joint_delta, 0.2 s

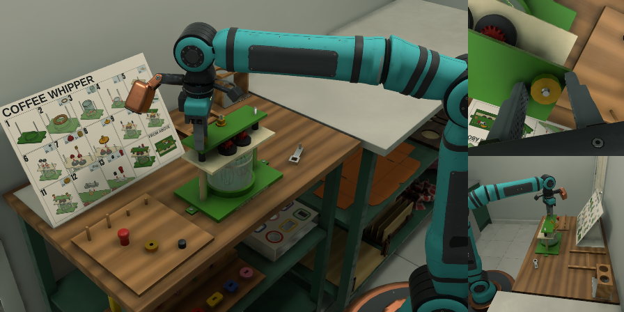R joints -44 2 88 0 90 -3, 503 427 193, 0 0 -100, -74 68 0, 40. Base. Camera -349 951 847, 66 -48 -58, -58 -81 0

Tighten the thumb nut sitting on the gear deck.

R501500500503501114500
